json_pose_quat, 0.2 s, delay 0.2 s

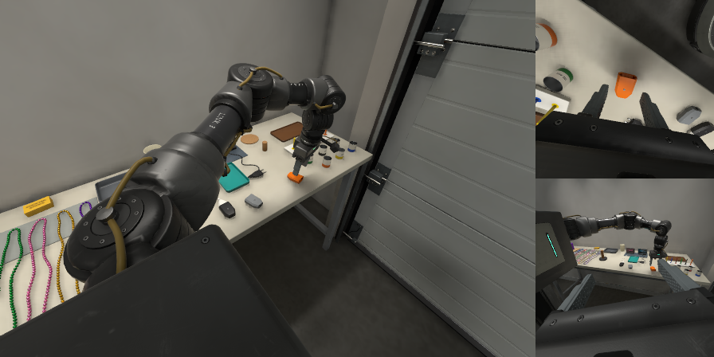R 488 -82 1137, -26 96 -7, 94 27 21, 110. L 581 505 866, -5 16 -99, -95 -30 0, 56. Camera 101 67 1372, 45 60 -66, 80 -60 0
{"right": {"position": [0.488, -0.082, 1.137], "rotation": [0.495, -0.379, -0.625, -0.469], "gripper": 0.110}, "left": {"position": [0.581, 0.505, 0.866], "rotation": [0.050, -0.803, 0.590, 0.068], "gripper": 0.056}}

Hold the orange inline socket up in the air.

{"right": {"position": [0.488, -0.082, 1.138]}, "left": {"position": [0.578, 0.503, 0.827], "rotation": [0.050, -0.801, 0.593, 0.068]}}
